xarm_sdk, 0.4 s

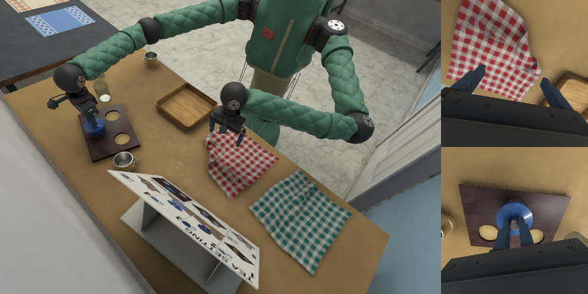R 1035 -397 888, 0 0 -100, -17 -99 0, 17. L 813 87 932, 0 0 -100, 0 -100 0, 110. Base. Camera 1325 276 1618, -54 -21 -81, -51 85 12
right.set_servo_cartesian([1034.7, -397.2, 887.9, 180.0, -0.2, -9.8])
right.set_gripper_position(134)
left.set_servo_cartesian([813.2, 86.9, 932.2, -179.9, 0.1, 0.0])
left.set_gripper_position(850)
base.move(0.0, 0.0, 0.0)

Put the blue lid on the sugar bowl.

right.set_servo_cartesian([1033.8, -397.6, 887.9, 180.0, -0.1, -9.8])
right.set_gripper_position(443)
left.set_servo_cartesian([813.1, 86.8, 932.3, -179.9, 0.1, 0.0])
